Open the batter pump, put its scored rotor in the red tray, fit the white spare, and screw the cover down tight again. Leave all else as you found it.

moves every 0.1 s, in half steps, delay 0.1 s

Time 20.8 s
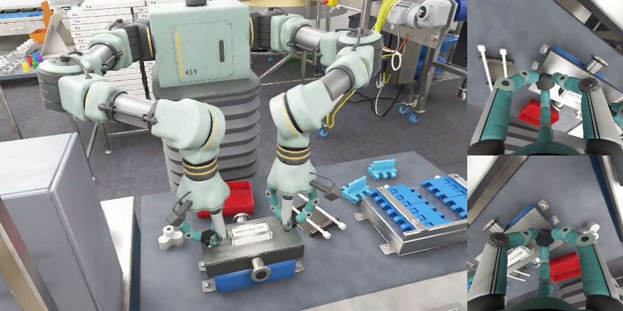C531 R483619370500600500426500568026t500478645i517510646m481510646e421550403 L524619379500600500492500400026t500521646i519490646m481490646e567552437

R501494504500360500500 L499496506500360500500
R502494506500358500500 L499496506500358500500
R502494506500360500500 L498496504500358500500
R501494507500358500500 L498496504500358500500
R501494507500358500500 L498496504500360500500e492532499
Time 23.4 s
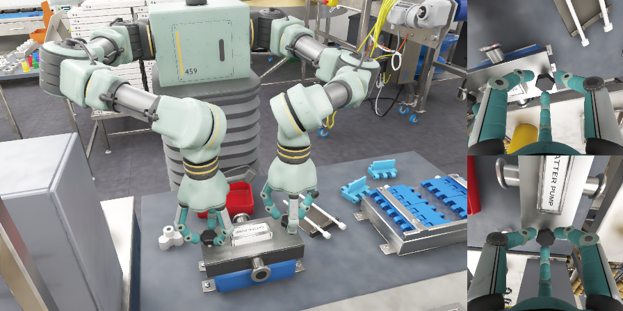C531 R483619370500600500462500408033t500476645i521513646m478512647e422544403 L525619380500600500597500526040t500528646i525486647m475486647e566562437

R500498503500640500500 L498496501500640500500
R498498501500642500500 L497498503500640500500
R500498503500642500500m500500499 L498496501500640500500
R498496504500640500500 L498498504500642500500
R498496504498640501500t500499500i502501500m498501500 L500496503500642500500
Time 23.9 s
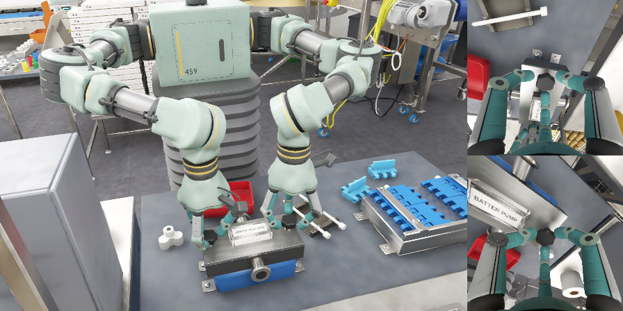C531 R484619370500600500400500492033t500476645i521513646m478512646e422547403 L525619380500600500567500426040t500528646i525486647m475486647e566555437

R498496504498640501500 L498498504500640500500
R500498503500642500500 L500496503500640500500
R500498503500642500500 L500496503500640500500e495488497
R498498501500642500500 L500496503498640501500
R500498503500640500500t500499501e503530500 L498498504500640500500e497498500
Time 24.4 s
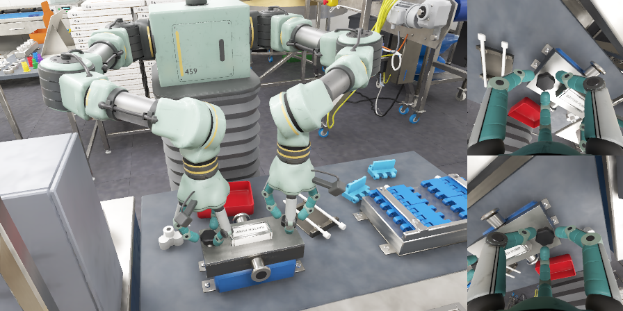C531 R484619370500600500448500585037t500475645i523514646m476513647e421551403 L524619380500600500464500407040t500528646i525486647m475486647e566551436

R500498503500640500500 L500498503500640500500
R498498504500640500500t500499501i501500501m499501500 L500498503500642500500
R498496504500640500500t500498501 L500496503500642500500
R500496503500640500500 L500496503500642500500
R500498503500640500500i501500500 L500496503500640500500
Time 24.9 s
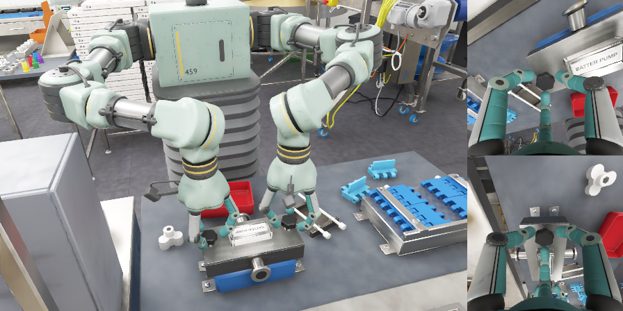C531 R483619370500600500552500585040t500473646i524514647m475514647e420556403 L524619380500600500401500490040t500528646i525486647m475486647e566547436

R500498503500642500500t500499500 L500498503500640500500
R500498503500642500500 L500498503500640500500
R500496503500640500500 L500496503500640500500
R500498503500640500500e511534504 L500496503500640500500
R500498503500632500500 L500498503500632500500
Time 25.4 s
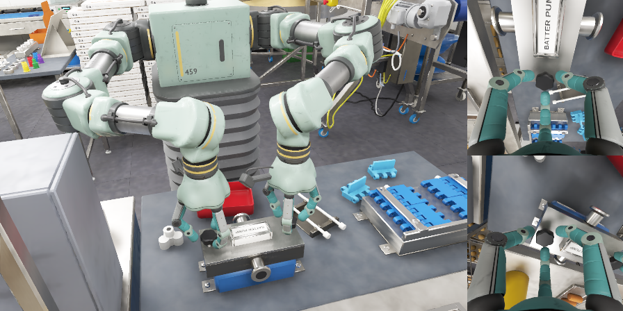C531 R483619370500600500600500492041t500472646i525514647m475514647e421562403 L525619380500600500445500584040t500528646i525486647m475486647e565544436

R500498503500592500500 L500498503500592500500
R500496503500546500500 L500498503500546500500
hold
hold
hold
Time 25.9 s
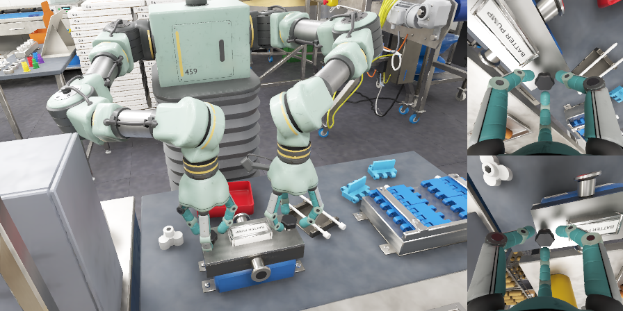C531 R484619370500600500588500453041t500472646i525514647m475514647e421565403 L525619380500600500483500599040t500528646i525486647m475486647e564543436

R498498501500496500500t500508500i493496500m507496500 L498496504500498500500t500492500i495503500m508504500
R498498501500494500500t500502499i497498499m503499499 L498496504500494500500t500490500m509505500
R498498501500490500500t500507497i490494496m510494496 L498496504500490500500t500496501i495503500m505502500
R500496503500486500500t500504500i496498500m501500500 L500498503500486500500t500501500i495503499m501500499
R500496503500474500500t500502501i502501501m499501501 L498498501500474500500t500494497i491505496m509506496
R498496504500456500500t500502499i495497498m507497498 L498498501500456500500t500487494i485508492m516510492
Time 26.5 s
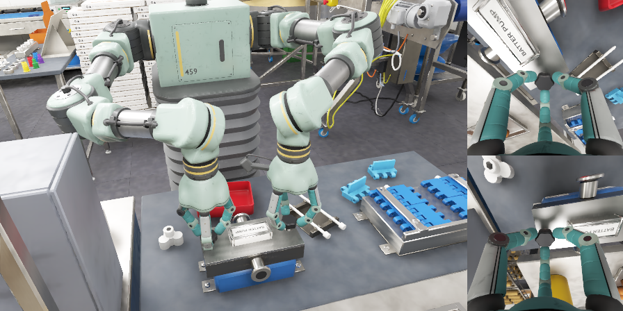C531 R484619370500600500591500459030t500477646i520512646m479512646e421564403 L525619380500600500477500597031t500523647i521488647m480488647e564543436

R498498504500422500500t500508496i487492493m516492493 L500498503500422500500t500486494i484508492m517511491
R500498503500390500500t500512494i483490491m519490490 L500496503500390500500
R500496503500368500500i484490491m519490490 L500496503500368500500
R500496503500362500500m519491490 L498496504497360500500i484506493m515511492
R500496503500360500500t500512494 L500496503497360500500t500487494i483507492
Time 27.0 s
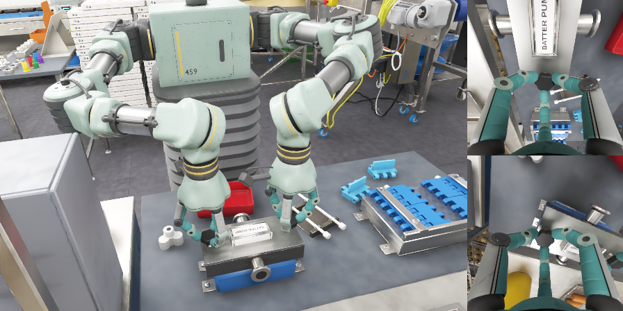C531 R483619370500600500595500531027t500479645i518511645m480510646e421559403 L524619380500600501418499557027t500521646i520490646m482489646e565545436

R500496503500360500500t500513494i483490491m520491490 L500496503500360500500t500485493i481508491m518513490
R500496503500358500500m520491489 L500496503500358500500t500484492i479509489m520514488
R500496503500358500500 L500496503500358500500t500485494i481508491m518513490e500526500
R501496504500358500500 L501496504500358500500t500487494i483507492m515512491
R499496506500360500500e507486499 L501496504500360500500t500486494i481508491m517513490
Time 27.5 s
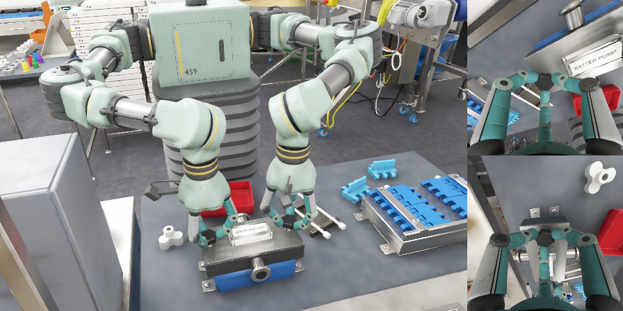C531 R483619370499600500516500599026t500479645i518511645m480510645e421553403 L524619380500600500412500452027t500521646i520489646m482489646e566549436

R499496506500360500500 L501496504500360500500t500487494i483507492m515512491
R499496506502360499500 L501496504500360500500t500485493i481508491m517513490
R499494506502358499500 L499496506500358500500t500487494i484507492m515512491
R499496506500358500500 L499496506500358500500t500485493i482508491m518513490
R499496506500358500500 L499496506500358500500t500483492i480509489m520514488
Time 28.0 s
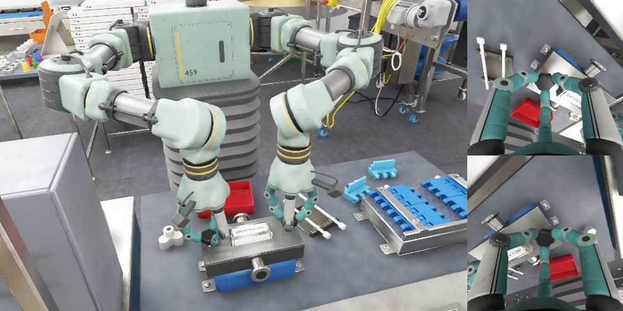C531 R483619370500600500419500559026t500478645i518510645m481510645e421549403 L524619379500600500503500400027t500521646i519490646m481490646e567553437

R499496506500360500500i483490491m520492490 L499496506500360500500i479509489m521515488
R499496506500360500500 L499496506500360500500t500482492
R499496506500360500500 L499496506500360500500
R499496506500358500500 L498496504500358500500
R498496504500358500500 L498496504500358500500e486536496
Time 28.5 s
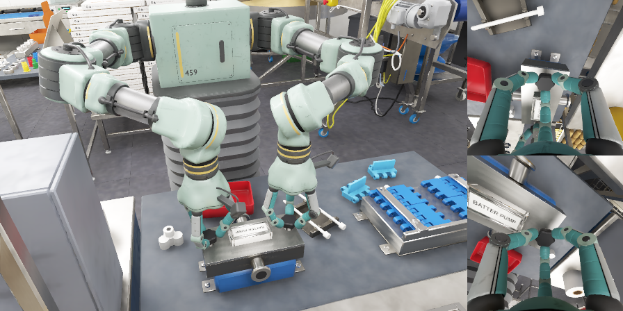C531 R484619370500600500411500455026t500479645i518510645m481511645e422545403 L525619380500600500590500457027t500521646i519489646m481490647e567558437

R498496504500360500500e510498500 L498496504500358500500
R498496504500360500500 L498496504500360500500
R498496504501360502500 L498496504500360500500
R498496504501366502500 L498496504500368500500
R498496504500408500500 L498496504500408500500
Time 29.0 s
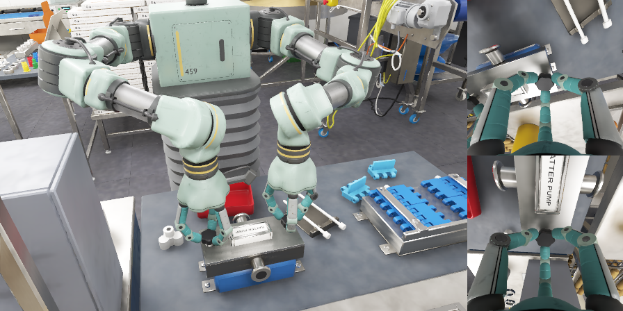C531 R484619370500600500500500400026t500479645i518510645m481511645e423542403 L525619380500600500579500561026t500521646i519489646m481490647e566565437

R498496504500454500500 L498496504500454500500t500486493i483508491m518514489
Lt500488495i486507494m515512492
hold
hold
R498496504500502500500t500510496i487492494m515493493 L500496503500504500500t500491496i489505495m512509494
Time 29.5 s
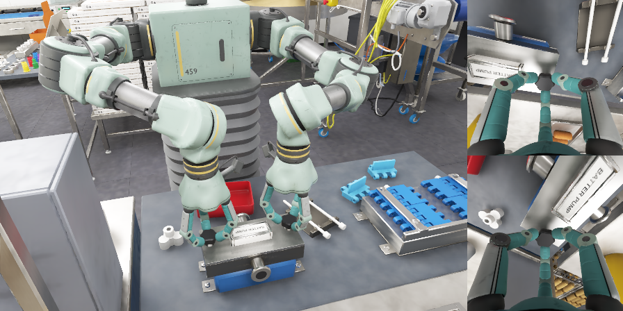C531 R484619370500600500530500404026t500479645i518511645m481511645e423542403 L524619380500600500558500582027t500521646i519489646m481490647e565566437

R498496504500506500500t500503499i495497498m505497498 L500496503500506500500t500497499i496502499m504503499
R498496504500510500500t500499500i501500500m499500500 L498496504500510500500t500501500i501500500m499500500
R498496504500514500500t500498500i502501500m498501500 L498498504500514500500t500502500i502499500m498499500
R498498501500526500500t500497500i502501500m498501500 L500498503500526500500t500503500i503498500m498498500
R498498501500542500500 L500498503500542500500t500504500i504498500m498498500
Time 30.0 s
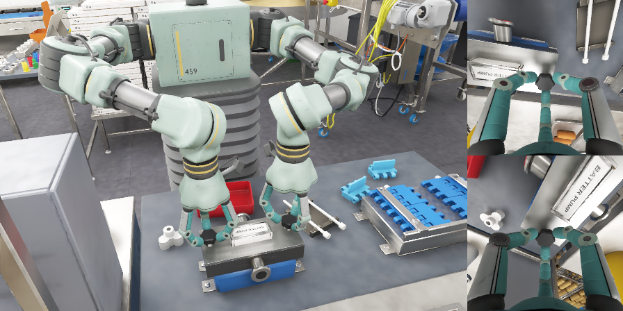C531 R484619370500600500523500403031t500477645i521512646m479513646e423542403 L524619380500600500563500577032t500523647i521488647m478489647e565566437

R498498501500578500500t500499500 L500498503500578500500t500504500m497497499
R498498504500610500500 L500498503500610500500t500503500
R498498504500632500500t500499500i501501500m499500500 L500496500500632500500t500502500m499499499
R498498504500640500500t500498500i502502500m498501500 L498496501500638500500
R500496503498640501500i502502500 L500496503500640500500
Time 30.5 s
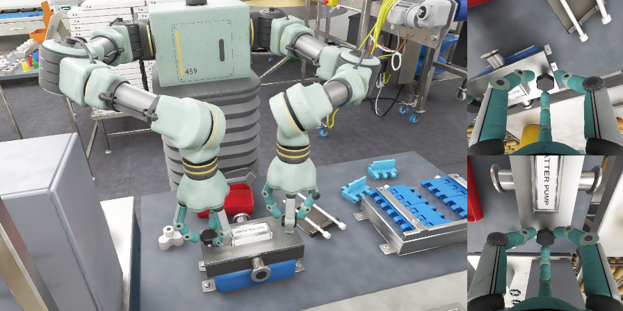C531 R483619370500600500452500412035t500475645i522512646m478513646e423544403 L524619380500600500599500515040t500528647i524486647m475486646e566560437

R500496503498640501500t500498501 L500496503500640500500
R500496503500640500500m499501500e502524499 L500496503500642500500
R500498503500642500500t500498501i501500501 L500496503500640500500
R497498503500642500500 L498498504500640500500
R498496501498640501500 L497496503500640500500
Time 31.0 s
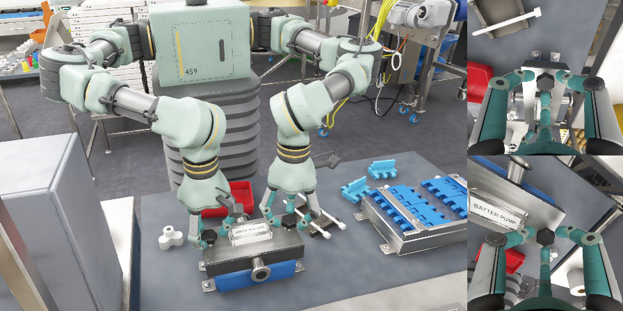C531 R483619370500600500400500503040t500472646i524514646m476514646e422547403 L525619380500600500559500419040t500528647i524486647m475486646e567554437

R498498504500640500500 L500498503500642500500
R500498503500640500500 L500496503500642500500
R500498503500642500500 L500498503500640500500
R500496503498642501500 L498496501500640500500e493492498
R498498504498642501500e501532502 L500498503500640500500
